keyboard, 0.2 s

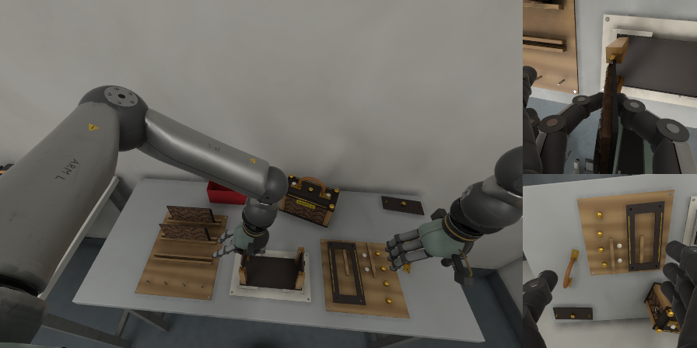R 374 561 226, -1 100 1, -100 -1 9, 108, tips 0 -64 145, 23 62 147, 0 62 147, -23 62 147. L -49 674 295, -20 98 0, 98 20 -9, 1, tips 0 9 144, 23 -77 145, 0 -9 146, -23 -84 143. Base. Camera 830, 0 75 66, 100 0 0

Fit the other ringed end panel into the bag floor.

L> a6 f1 l4 x1
